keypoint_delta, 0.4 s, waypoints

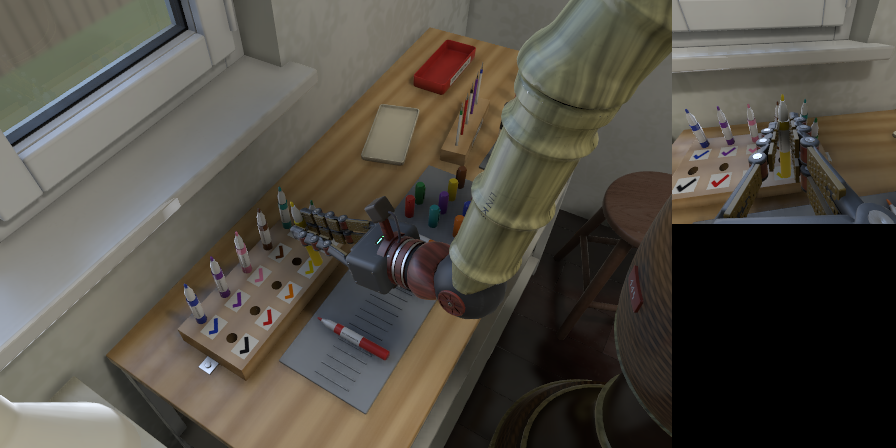R -78 615 525, -73 32 60, 63 -1 77, 14. Camera 755, -4 76 65, 100 6 0

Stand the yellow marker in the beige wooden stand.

R494538513489433501468433482
